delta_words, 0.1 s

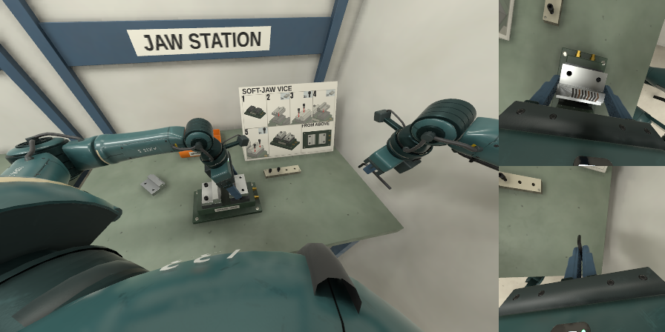R 346 346 325, 10 93 36, 86 -26 44, 5. L -44 420 327, 33 94 6, 19 0 -98, 80. Base. Head 20 46. Camera 521, 0 72 69, 100 0 0

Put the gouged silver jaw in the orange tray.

R right 0 close 5 L left 9 up 25 away 15 ccw 3 close 10 B500500500
